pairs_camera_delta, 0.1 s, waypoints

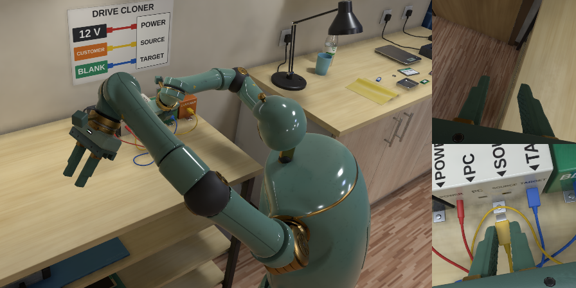R -227 -86 1572, -45 43 78, 74 -31 60, 16. L -309 71 970, -49 87 9, -72 -46 52, 36. Base. Camera 938, 12 -81 -57

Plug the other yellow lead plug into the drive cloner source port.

R: position x=+0 y=-1 z=+8 rotation rx=+0.1 ry=+2.6 rz=+1.9 grip=-16 | L: position x=+0 y=+0 z=+1 rotation rx=-0.6 ry=+0.2 rz=+0.1 | base forward=+0 left=+0 turn_left=+0.0
